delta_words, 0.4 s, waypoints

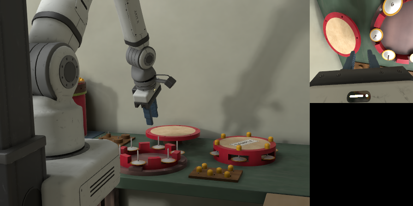R -14 276 1397, 13 91 40, -37 41 -83, 33. Base. Camera 397, 0 16 99, 100 2 0

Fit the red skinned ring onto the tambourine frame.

R left 21 down 3 away 32 tipaway 17 cw 18 tipright 5
